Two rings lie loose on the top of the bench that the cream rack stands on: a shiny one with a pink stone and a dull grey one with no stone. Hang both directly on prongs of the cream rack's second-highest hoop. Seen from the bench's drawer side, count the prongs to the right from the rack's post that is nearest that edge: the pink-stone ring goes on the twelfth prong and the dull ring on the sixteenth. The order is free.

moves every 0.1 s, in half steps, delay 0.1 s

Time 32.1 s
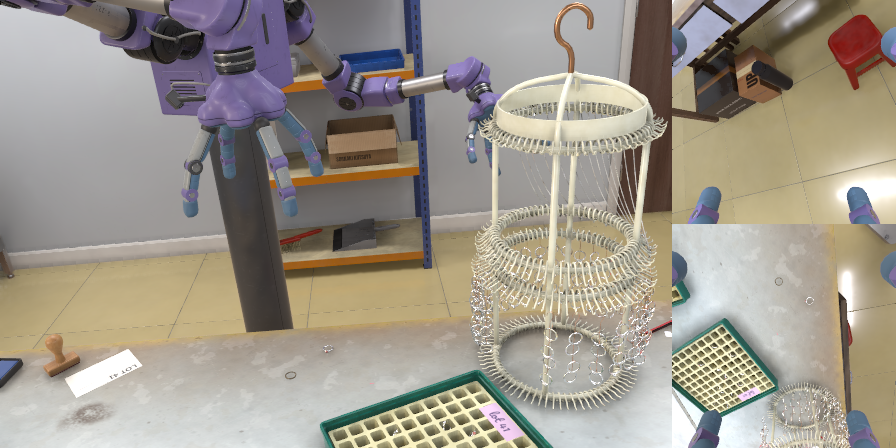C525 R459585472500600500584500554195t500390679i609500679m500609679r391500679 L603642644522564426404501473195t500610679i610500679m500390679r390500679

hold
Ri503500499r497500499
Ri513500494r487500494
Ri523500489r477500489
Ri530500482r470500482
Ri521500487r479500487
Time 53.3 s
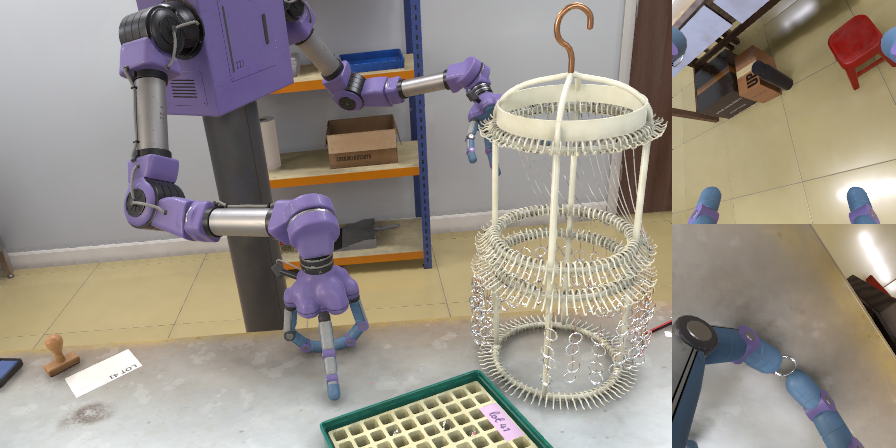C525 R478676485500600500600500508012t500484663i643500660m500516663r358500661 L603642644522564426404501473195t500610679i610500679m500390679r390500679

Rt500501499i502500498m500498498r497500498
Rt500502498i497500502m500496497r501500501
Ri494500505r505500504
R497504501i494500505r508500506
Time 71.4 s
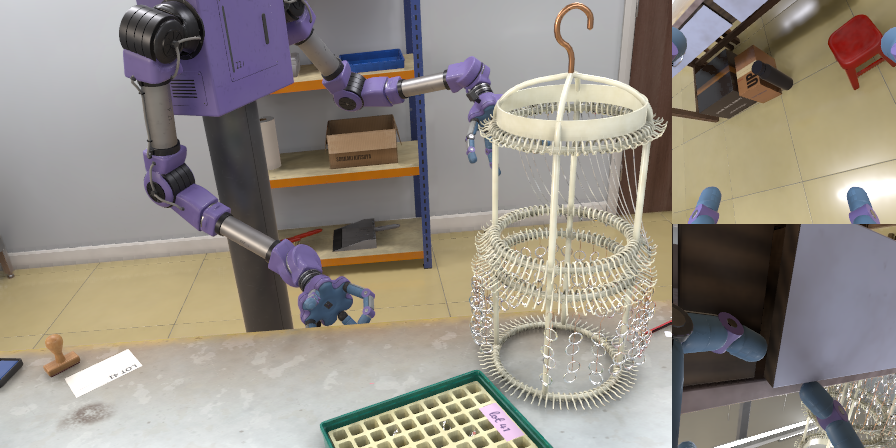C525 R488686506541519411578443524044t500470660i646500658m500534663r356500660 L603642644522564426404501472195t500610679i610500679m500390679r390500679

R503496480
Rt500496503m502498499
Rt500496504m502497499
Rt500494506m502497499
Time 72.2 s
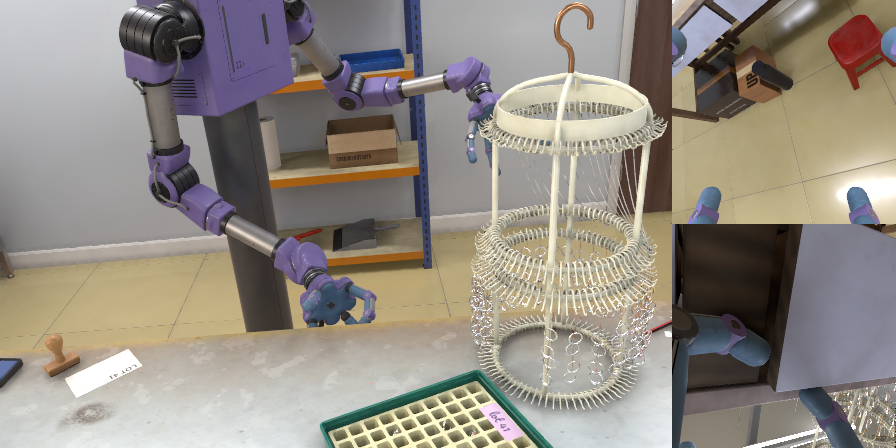C525 R488686505538521410579443520043t500471660i646500658m499534663r356500660 L603642644522564426404501473195t500610679i610500679m500390679r390500679

R503498493501494498500t500488508
R501498498514496492500
R499500502524500488500t500489507m502498499
R497502501531504486500
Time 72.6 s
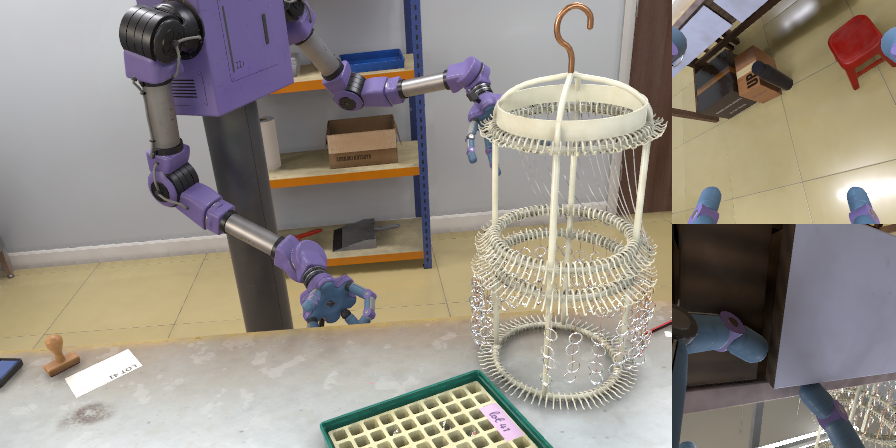C525 R488686506538527412576437513048t500464665i646500657m501532662r356500660 L603642644522564426404501473195t500610679i610500679m500390679r390500679

R498504499529504485500m500499500
R498504495524504488500t500498501
R498502493515502493500t500501499m499500500
R499502491507500498500t500503499
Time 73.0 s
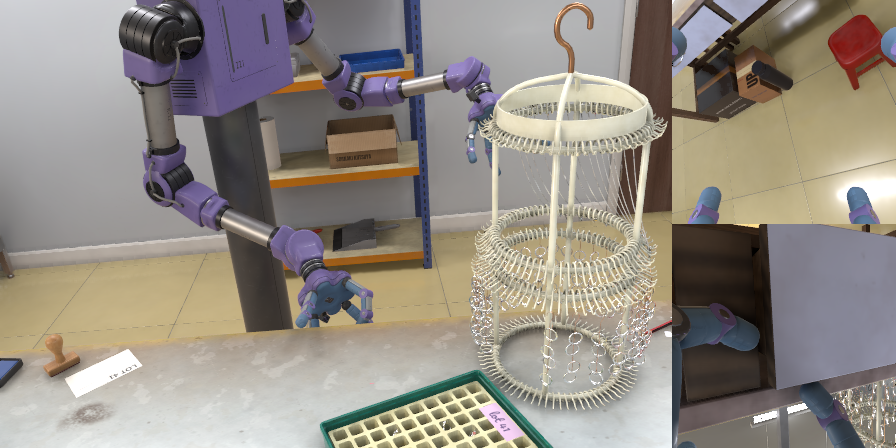C525 R488687506538539416571429499052t500461667i646500658m501532662r356500660 L603642644522564426404501473195t500610679i610500679m500390679r390500679

Rt500504499
R501500496500500500500t500503499m500499500
Rt500503500
Rt500502499m500500501r498500498
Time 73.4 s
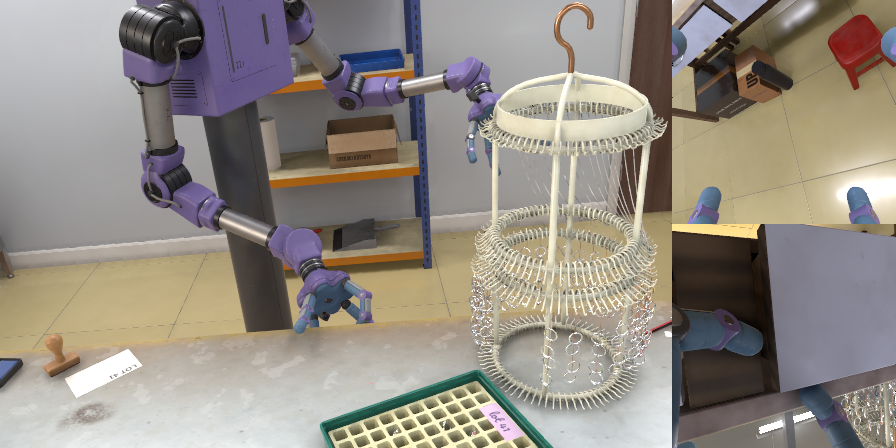C525 R488687505538540417570429498048t500465665i646500658m500533662r356500660 L603642644522564426404501473195t500610679i610500679m500390679r390500679

Rt500502499i499500501m500498499r499500499
Rt500503498i497500502m500496498r501500500
R501500498i496500503m500495498r501500501
Rt500502499i497500503
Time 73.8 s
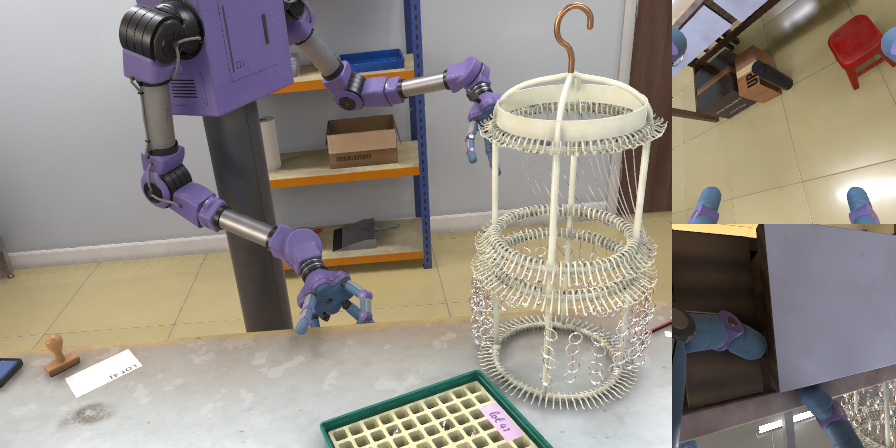C525 R488687505538540417570429498043t500468663i643500660m500531661r360500663 L603642644522564426404501473195t500610679i610500679m500390679r390500679

Rt500501499i495500504r499500499
hold
Rt500502498m500494499
Rr501500501
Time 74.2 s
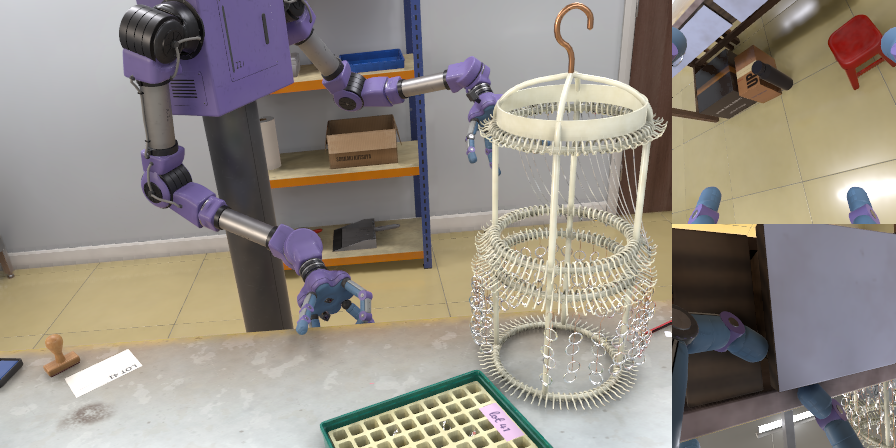C525 R488687505538540417570429499041t500470662i638500664m500530661r359500662 L603642644522564426404501473195t500610679i610500679m500390679r390500679

Ri499500501r502500502
Rr501500501
Rr499500499
R500506500
R502508501r499500499
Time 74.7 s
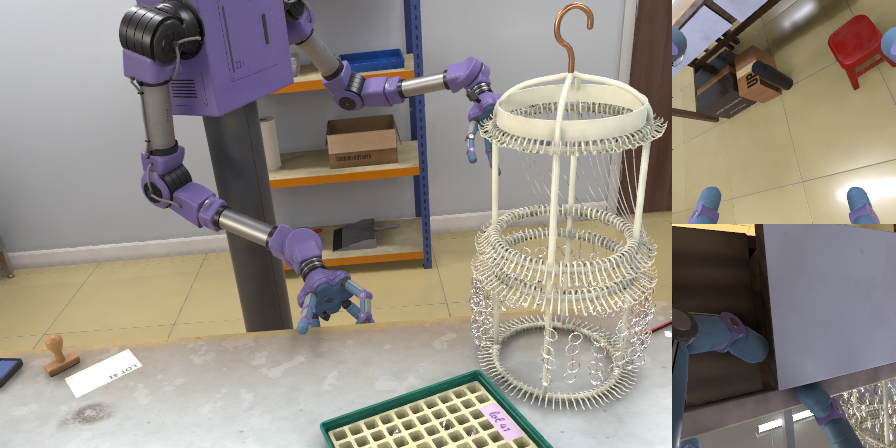C525 R488687505539540417570429499040t500470662i637500665m500529661r361500664 L603642644522564426404501473195t500610679i610500679m500390679r390500679

R504510501
hold
hold
R500508500
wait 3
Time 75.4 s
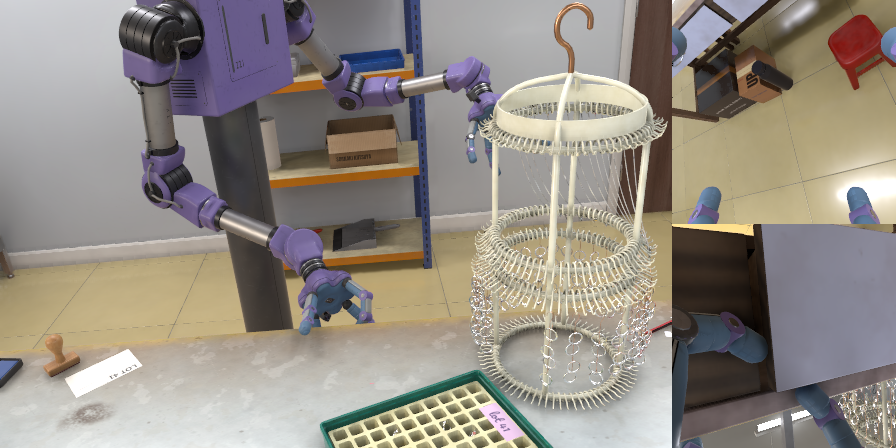C525 R488687505539539417570429499040t500470662i637500665m499529661r362500665 L603642644522564426404501472195t500610679i610500679m500390679r390500679

R500508504
R501508509
R501508513
R500508517
R499510519m503497499
R500510517 L500500500
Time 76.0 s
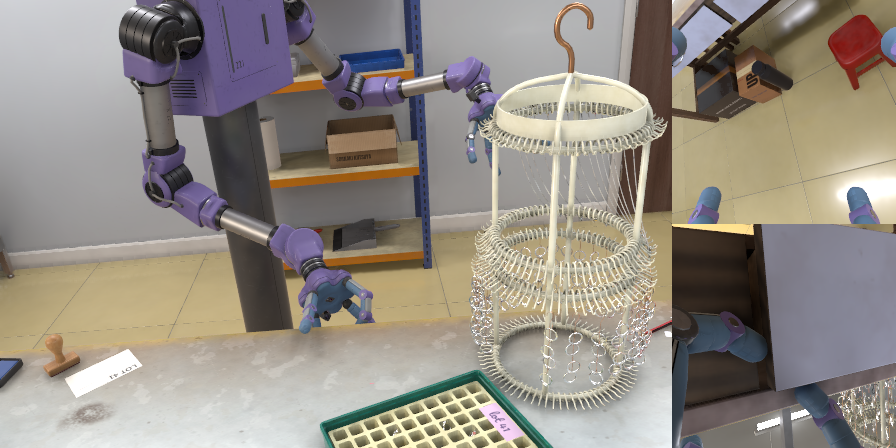C525 R488687507539539416571429500039t500469663i637500665m499528661r362500665 L603642644522564426404501473195t500610679i610500679m500390679r390500679

hold
R500508511
hold
hold
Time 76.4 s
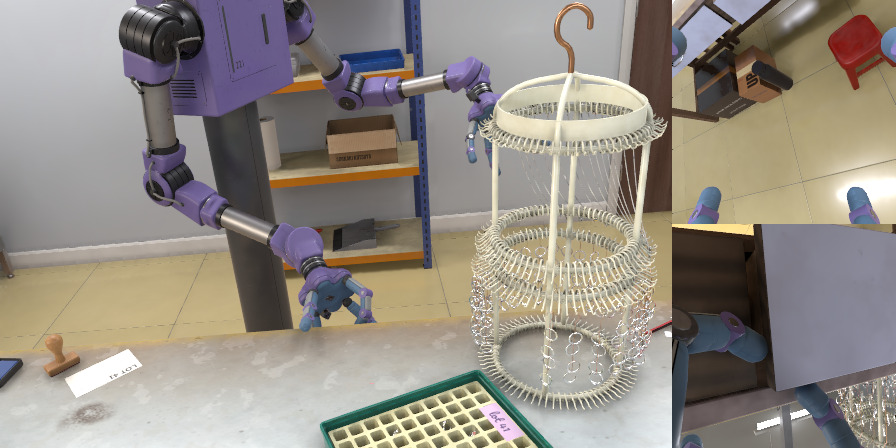C525 R488687508539539416571429500039t500469663i637500665m499528661r362500665 L603642644522564426404501473195t500610679i610500679m500390679r390500679

R501510513
R501508520
R500508522
R500508522
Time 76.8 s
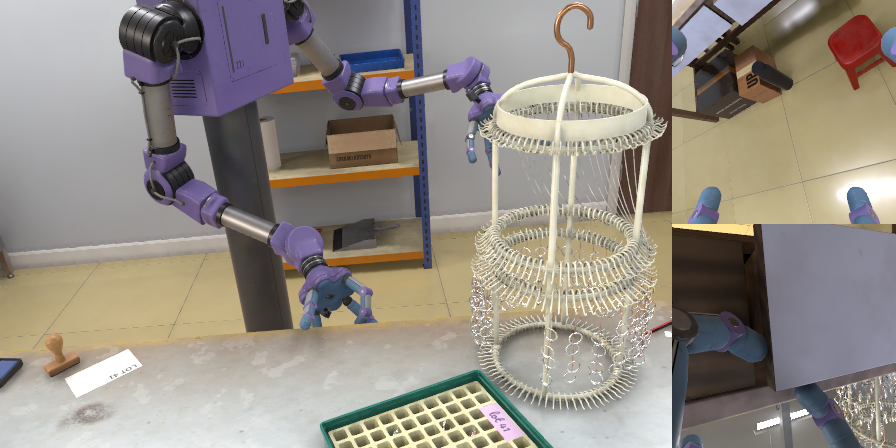C525 R489687509539539416571429500039t500469663i637500665m499528661r362500665 L603642644522564426404501473195t500610679i610500679m500390679r390500679

R500510522
R500510522
hold
R500508511
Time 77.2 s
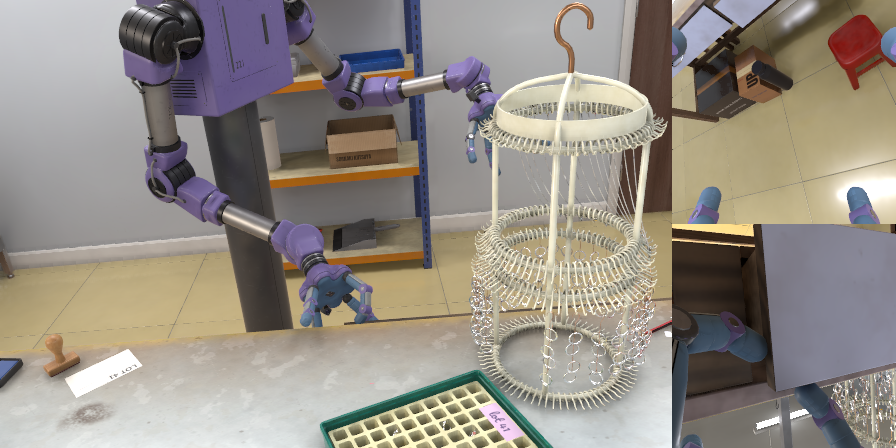C525 R489687512539539416571429500039t500469663i637500665m499528661r362500665 L603642644522564426404501473195t500610679i610500679m500390679r390500679

hold
hold
R500508511504500500500
R501508515506498500500
R501508520511494500500
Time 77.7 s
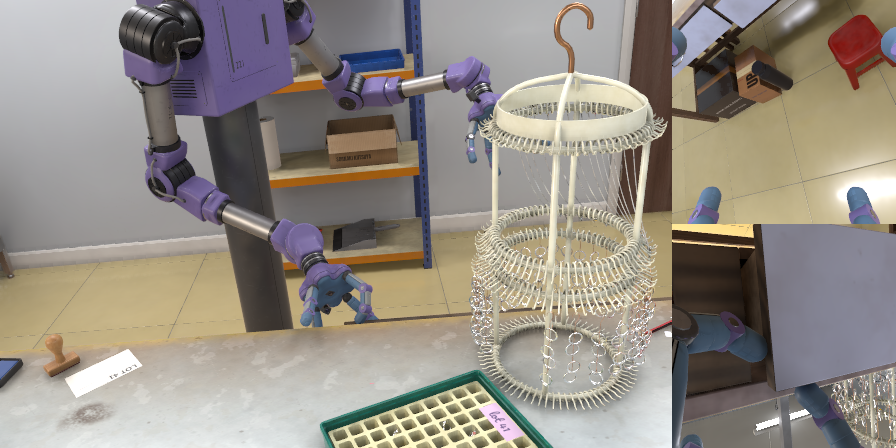C525 R489687513540540417571429500039t500469663i637500665m499528661r362500665 L603642644522564426404501473195t500610679i610500679m500390679r390500679

R500508523513492500500
R500508528515490499500t500503498m504498500
R501508532515488499500
R500510534515488499500
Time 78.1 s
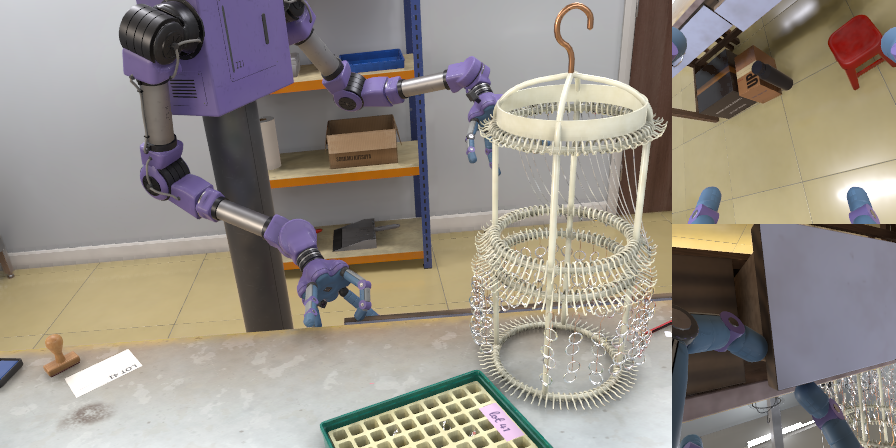C525 R489687517546547425571429499039t500469663i637500665m499528661r362500665 L603642644522564426404501473195t500610679i610500679m500390679r390500679

R500510534515490499500
R501508532515490499500
R501508532513490500500
R501510532513490500500
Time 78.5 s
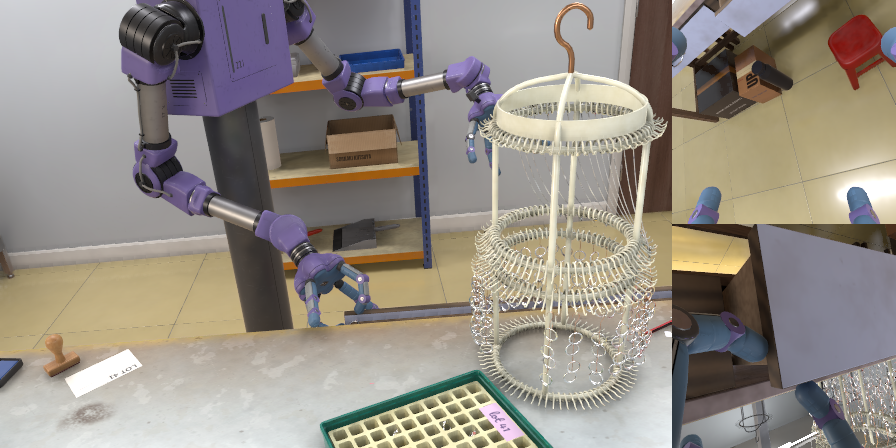C525 R489687523552553433571429499040t500469663i637500665m499529661r362500665 L603642644522564426404501473195t500610679i610500679m500390679r390500679

R501508532513492500500
R502508529511492500500
R502508524511494500500
R501508520508496501500
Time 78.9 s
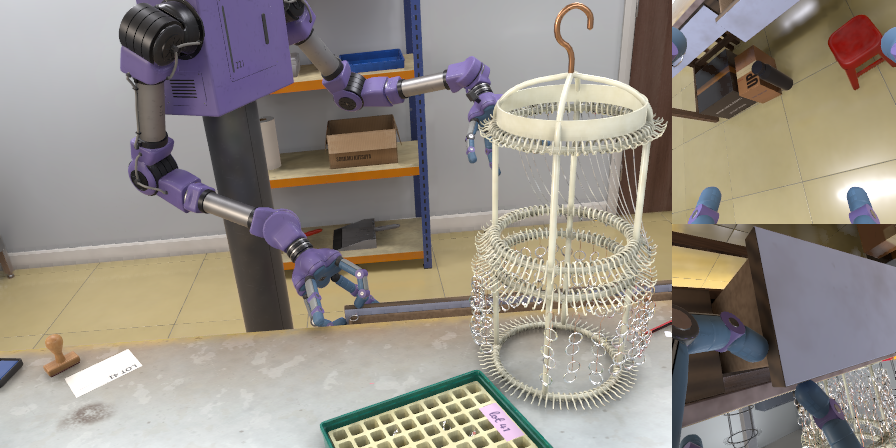C525 R489687529557557440570429499040t500469663i637500665m499529661r362500665 L603642644522564426404501473195t500610679i610500679m500390679r390500679

R501508515506498500500
hold
hold
R500508504502500501500
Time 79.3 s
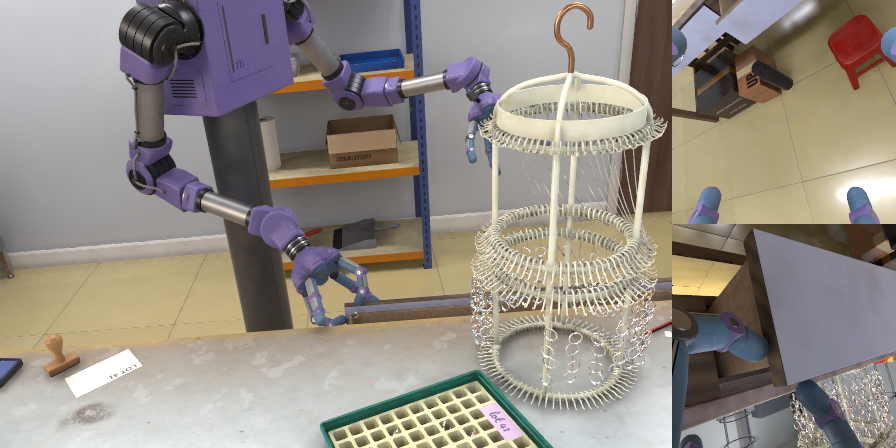C525 R489687530558558442570429499040t500469663i637500665m499529661r362500665 L603642644522564426404501473195t500610679i610500679m500390679r390500679

hold
hold
R501508509504500501500
R502508511506498502500
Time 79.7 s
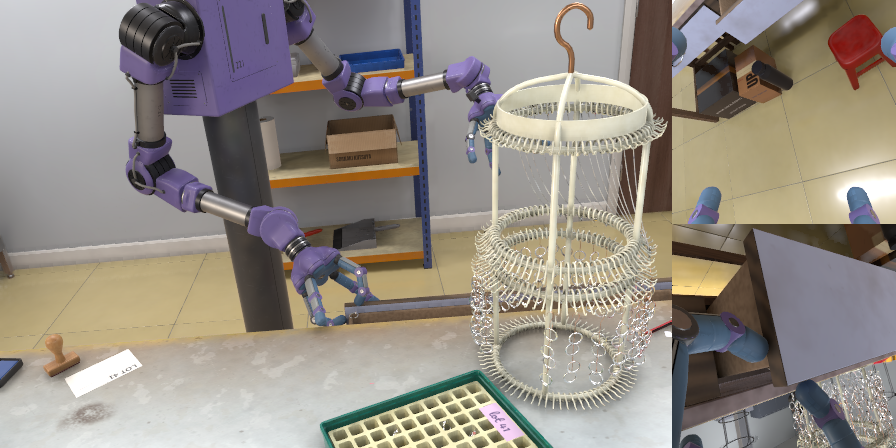C525 R489687531558558443570429499040t500469663i637500665m499529661r362500665 L603642644522564426404501473195t500610679i610500679m500390679r390500679

R502508518506496500500
R500508522508496501500
R501508526510494502500
R502508529510492502500
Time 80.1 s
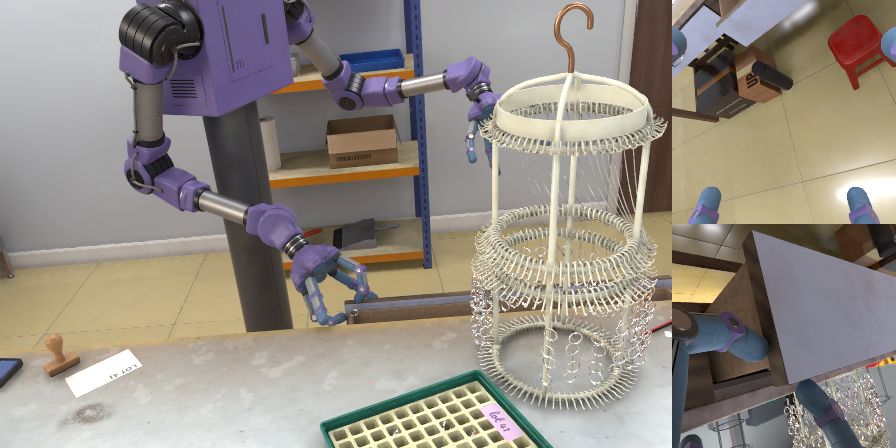C525 R489687534560561448571429499040t500469663i637500665m499529661r362500665 L603642644522564426404501473195t500610679i610500679m500390679r390500679

R501508530511492500500
R501508532513492500500
R501508532513492500500
R501508532511492500500
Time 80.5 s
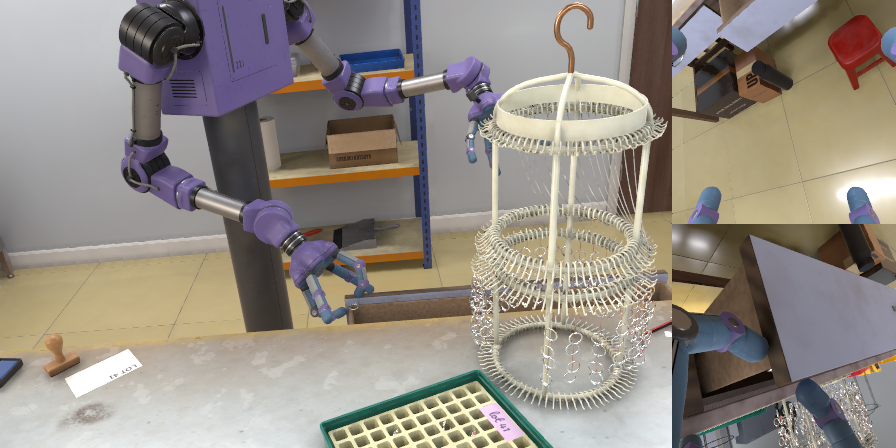C525 R490687540564564456570429499040t500469663i637500665m500529661r362500665 L603642644522564426404501473195t500610679i610500679m500390679r390500679

R501508532510492502500
R501508532510492502500
R500508528510492502500
R500508523508494501500
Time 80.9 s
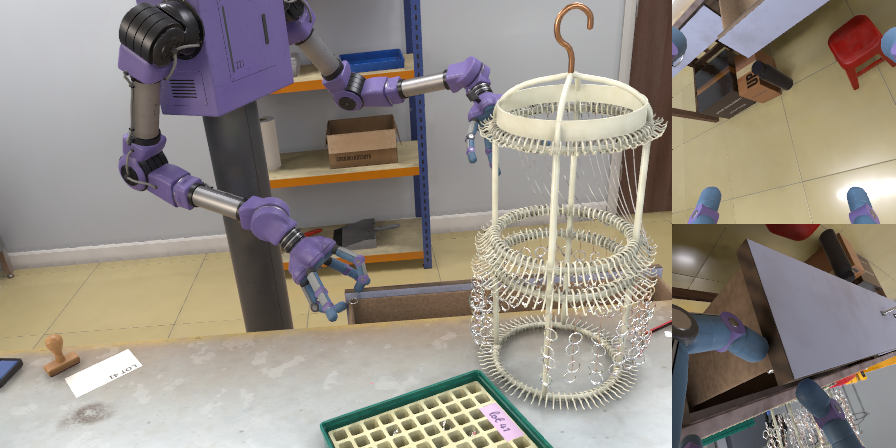C525 R490687546566566464570429499040t500469663i637500665m500529661r362500665 L603642644522564426404501473195t500610679i610500679m500390679r390500679

R501508520506496500500
R501508515506498502500
hold
R500508506
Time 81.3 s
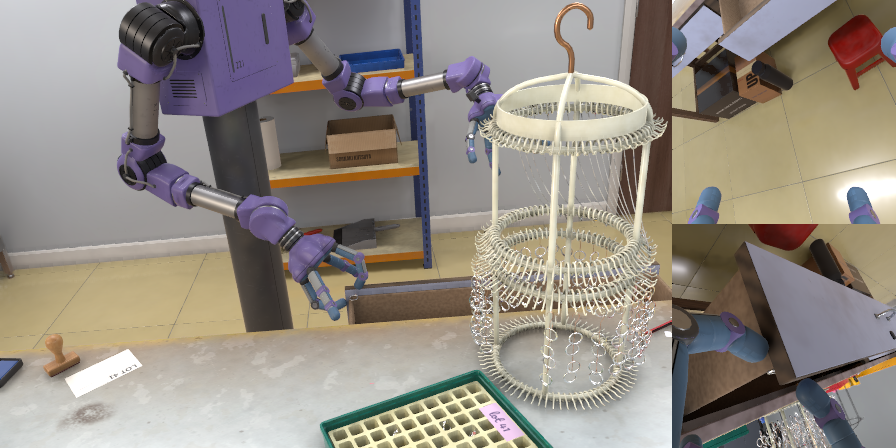C525 R490687548567567468570429499040t500469663i637500665m500529661r362500665 L603642644522564426404501473195t500610679i610500679m500390679r390500679

R500508506502500501500
hold
hold
R497506501t500502498m502498500r498500498
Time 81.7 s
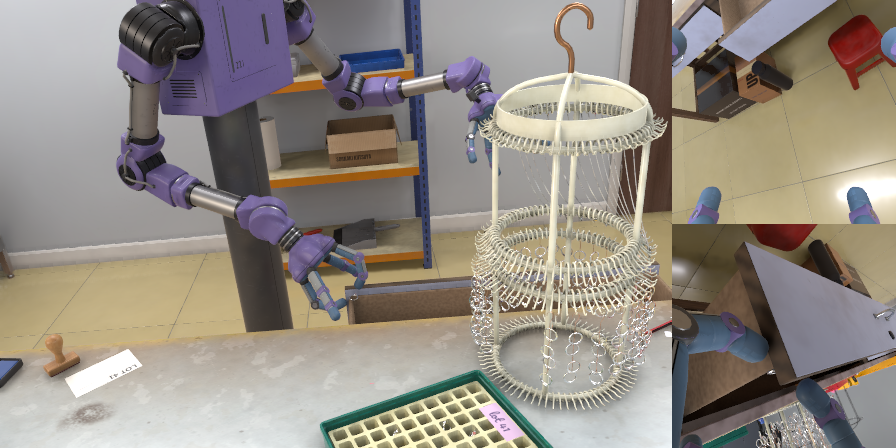C525 R490687548567567468570429499040t500470662i637500665m500529661r362500665 L603642644522564426404501473195t500610679i610500679m500390679r390500679

R496504499t500501499m501499500r499500499
R494500498t500498500m500501500r499500500
R492496499t500497501m499501500
R489490500 L500500500
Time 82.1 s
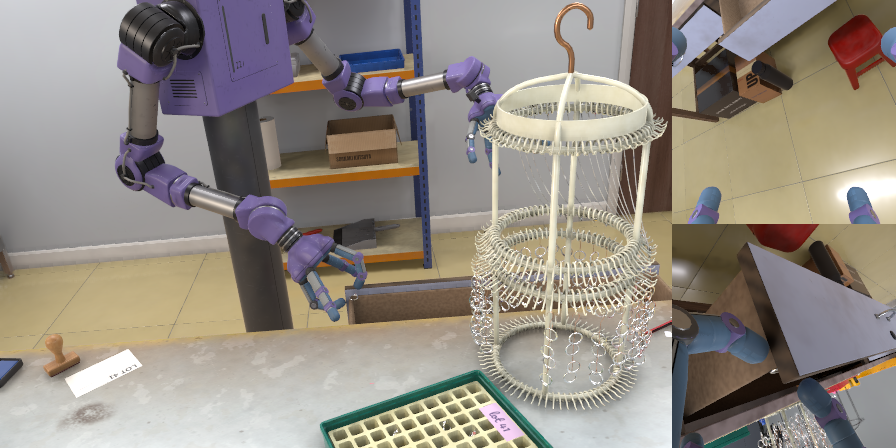C525 R489687548567567468570429498042t500469662i637500665m500530661r363500665 L603642644522564426404501473195t500610679i610500679m500390679r390500679

R489484500501500503500i504500497m500502501r495500496
R490478498504498512500i506500495m500502501r494500495
R491476496508498524500t500499501i508500493m500501501r493500494
R495476496512496530500t500501500i504500496m500497499r496500497
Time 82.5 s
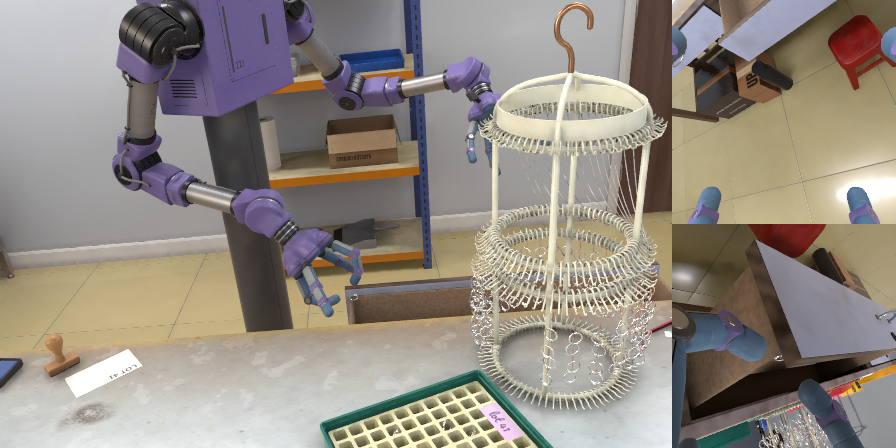C525 R486683548559576472578438496044t500467663i644500659m500531662r356500659 L603642644522564426404501473195t500610679i610500679m500390679r390500679

R499478497513496533500t500503500i504500497m500497500r497500497
R501480496513496535500t500501499i501500499m500497499r500500499
R503482497514496537500t500505497i494500505m500491496r505500504
R507484494514494537500t500501500i500501500m500499500r499500499
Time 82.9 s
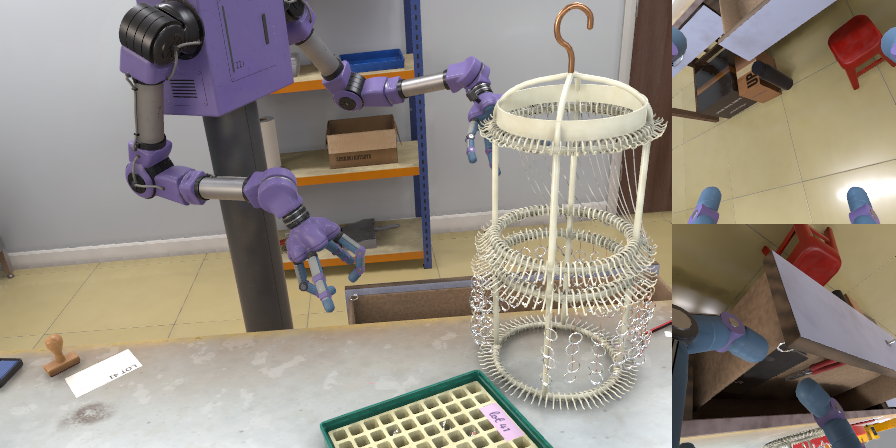C525 R485679548539590482591460494034t500471661i642500660m500525660r357500660 L603642644522564426404501472195t500610679i610500679m500390679r390500679

R511484493514494535500t500504499i497500503m500496498r502500502
R513484494514494535500t500503502i504500497m500500503r497500497
R515486493514494535500m500498502
R517490494515494534500t500503501r497500498
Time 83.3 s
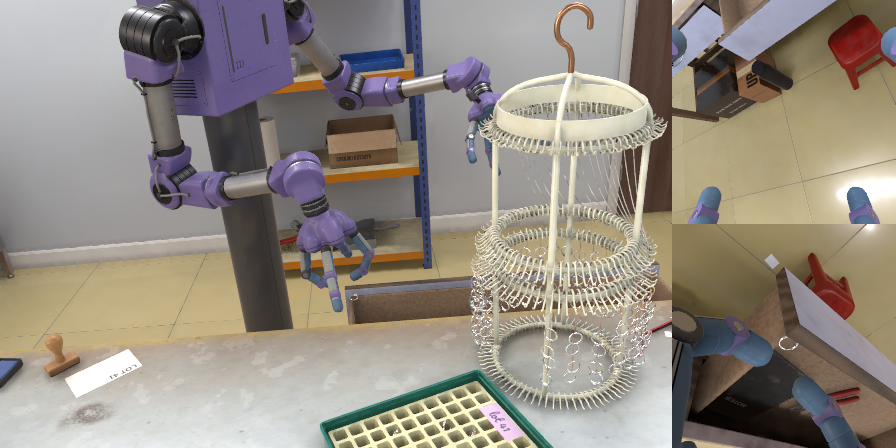C525 R487677547519598491598481495030t500474662i645500658m500524662r356500658 L603642644522564426404501472195t500610679i610500679m500390679r390500679

R519492494516496532500t500502499i500500499m500498499r499500500
R520492493512496526500t500504497i496500503m500493496r505500505
R517494494506496517500t500501500i500500499m500499500r501500501
R510498497503498508500t500502500i497500502m500497499r502500501
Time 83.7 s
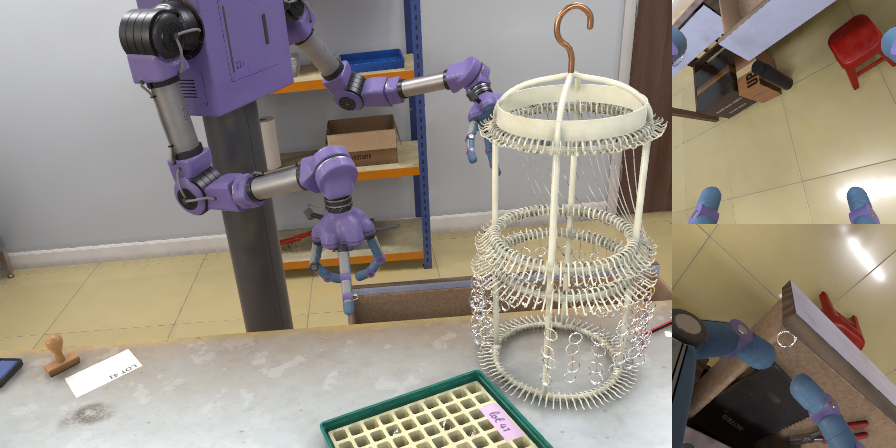C525 R490675546500600500600500498023t500478661i644500659m500520661r356500659 L603642644522564426404501472195t500610679i610500679m500390679r390500679

R504500500t500498502i503500498m500503502r498500498
Rt500500501i502500499r497500497
Ri502500498r497500497
Rt500496500m500505501r495500496
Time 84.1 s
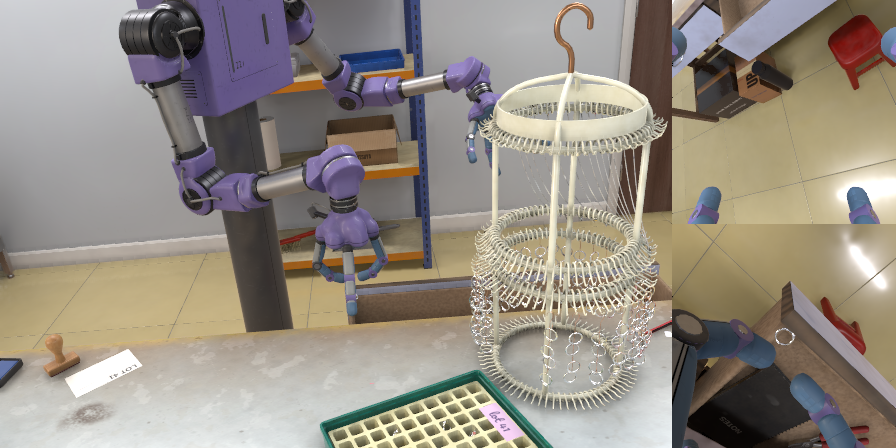C525 R490675546500600500600500498025t500477662i645500658m500522662r358500661 L603642644522564426404501473195t500610679i610500679m500390679r390500679

R500504500
R499510502
R497520501
R497526501
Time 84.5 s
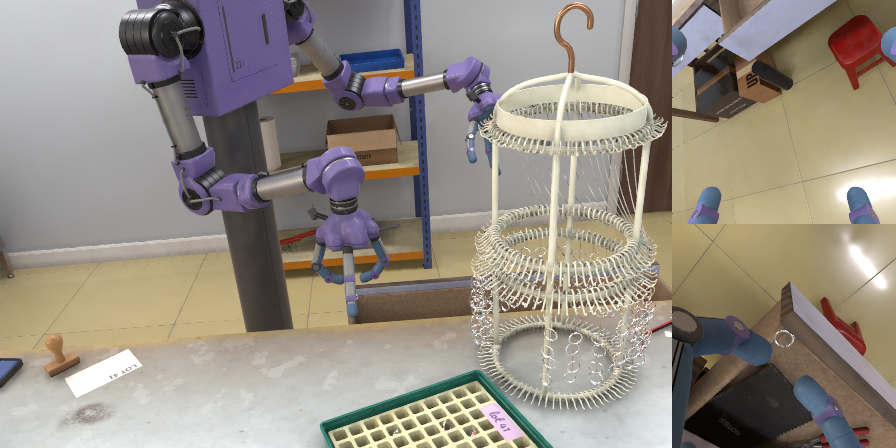C525 R490678546500600500600500498034t500473662i646500657m500526663r355500659 L603642644522564426404501473195t500610679i610500679m500390679r390500679

R497528501
R497526501
R499520502
R500512500
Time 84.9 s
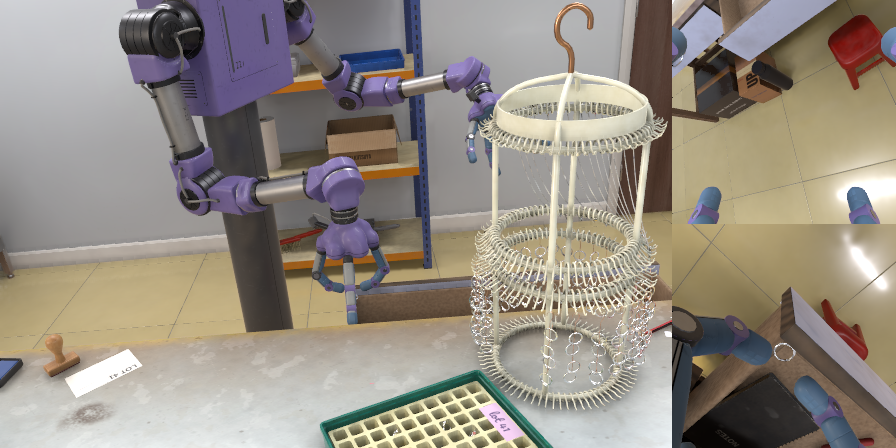C525 R490683546500600500600500498034t500473662i646500657m500526663r355500659 L603642644522564426404501473195t500610679i610500679m500390679r390500679

R500508500
R498510499
R500510500
R500508500
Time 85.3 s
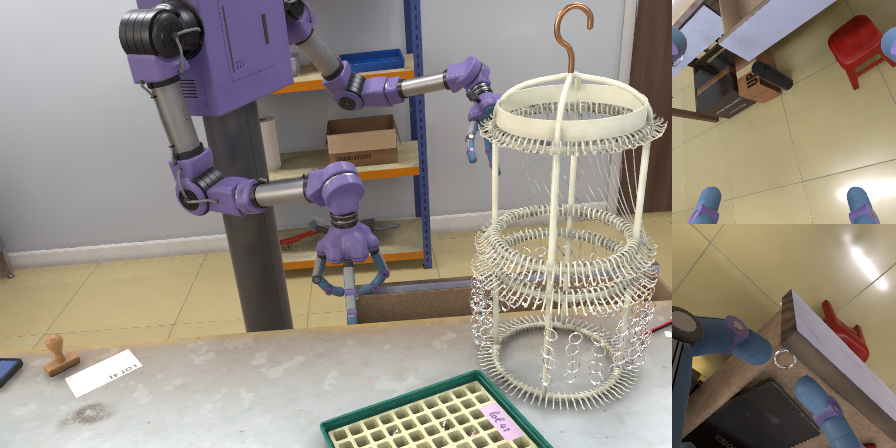C525 R490685546500600500600500498034t500473662i646500657m500526663r355500659 L603642644522564426404501473195t500610679i610500679m500390679r390500679

R500506500
R500506500
hold
hold
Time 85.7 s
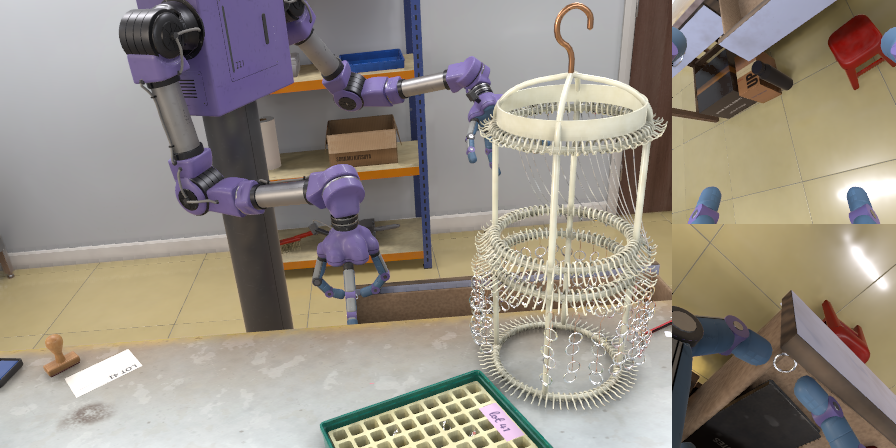C525 R490686546500600500600500498034t500473662i646500657m500526663r355500659 L603642644522564426404501473195t500610679i610500679m500390679r390500679

hold
R500502500t500501500i500500501m500498499r499500499
R499504502t500504498i498500502m500494497r501500501
R499506502500502500500t500501500i499500501m500498499r499500499
R499506502t500504498i495500504m500494497r501500501
R500504500t500500501i501500499m500500501r498500498
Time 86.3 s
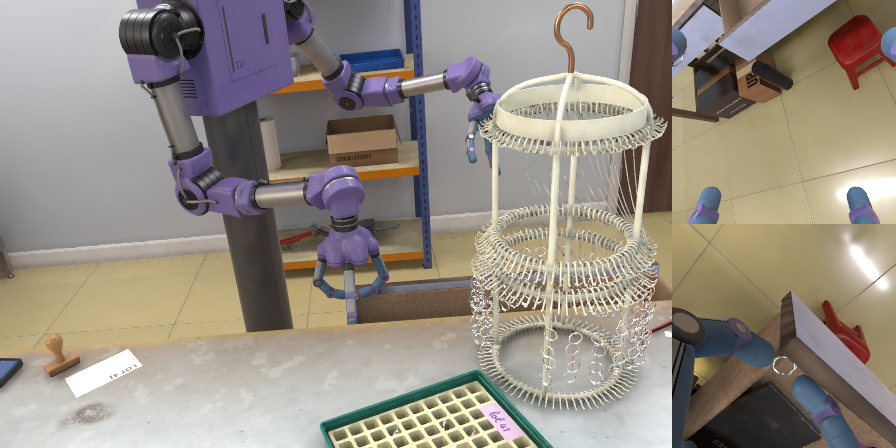C525 R490687546500600500600500497028t500475662i644500659m500523661r356500660 L603642644522564426404501473195t500610679i610500679m500390679r390500679

Rt500503499i497500503m500496498r501500500
Rt500499501i502500498m500501501r497500498
Rt500499501i502500498m500503502r495500496
Rt500496502m500506503r495500496
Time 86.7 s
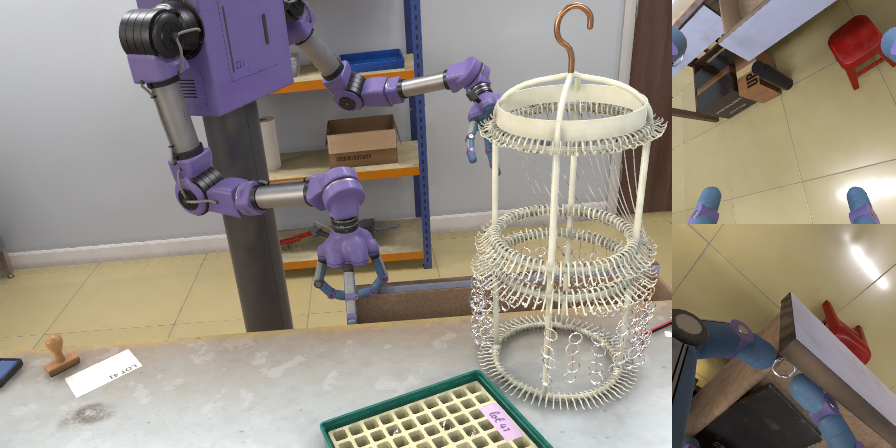C525 R490687546500600500600500497024t500477662i643500660m500521661r358500662 L603642644522564426404501473195t500610679i610500679m500390679r390500679

Rr497500497
R501500498
R501502498
Rr497500497
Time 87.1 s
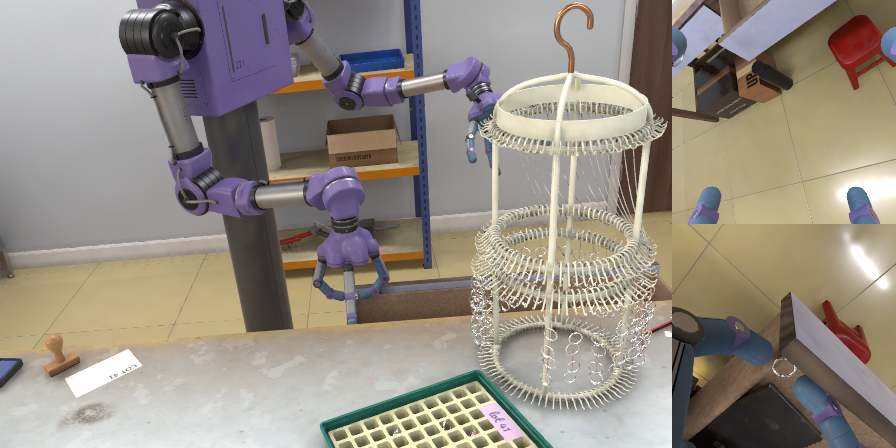C525 R490687546500600500600500497032t500474663i646500658m500525662r357500660 L603642644522564426404501473195t500610679i610500679m500390679r390500679

hold
Rm500502501
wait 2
R500502500t500506500m500496501r497500497
hold
Rt500506500m500496501
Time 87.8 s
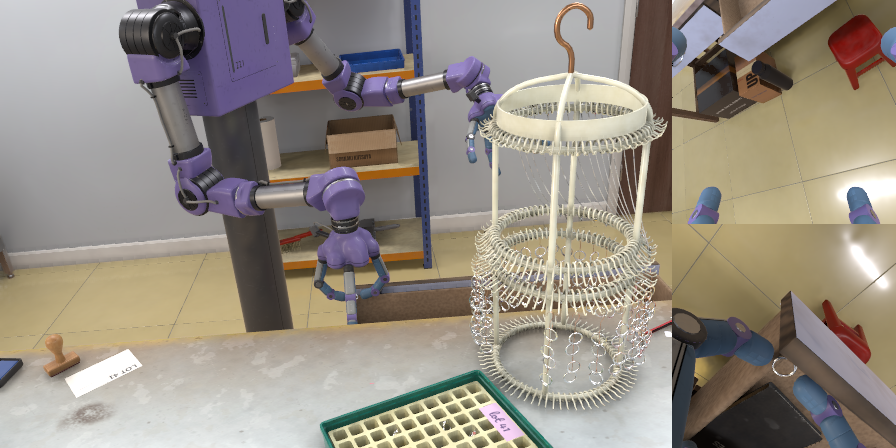C525 R490687546500600500600500497025t500478663i646500658m500523662r357500660 L603642644522564426404501473195t500610679i610500679m500390679r390500679

Rt500506500m500496501r497500497
Rt500505500m500496501
Rt500506500m500496501
Rt500500499m500496501
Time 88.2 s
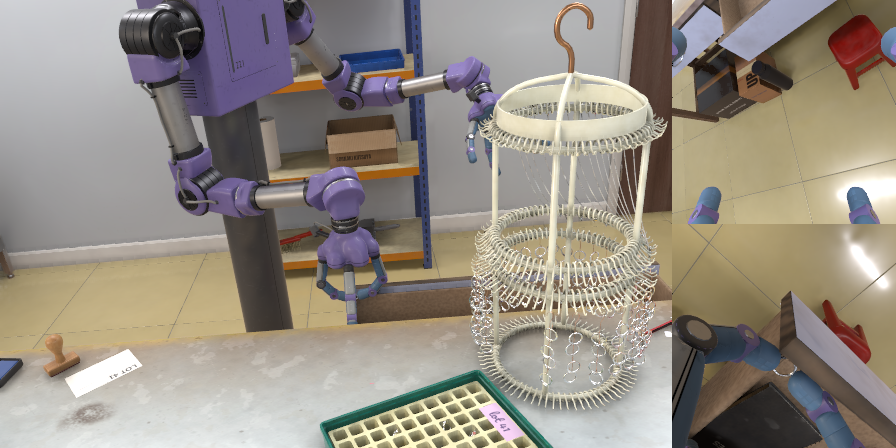C525 R490687546500600500600500497014t500483665i646500658m500517663r358500661 L603642644522564426404501473195t500610679i610500679m500390679r390500679

Rm500495500
Rt500504497i499500501m500499499r497500497
Rt500507496i495500504m500498497r501500500
Rt500507497i492500506r504500503
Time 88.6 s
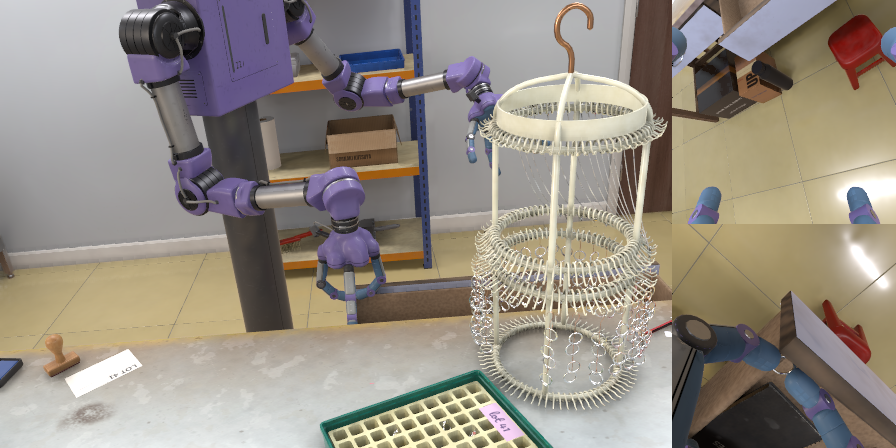C525 R490687546500600500600500497012t500484663i643500660m500516661r361500663 L603642644522564426404501473195t500610679i610500679m500390679r390500679

Ri492500506m500497498r505500504
R502504501t500505497i492500506r504500503
Ri493500505r504500503
Ri493500505r504500503
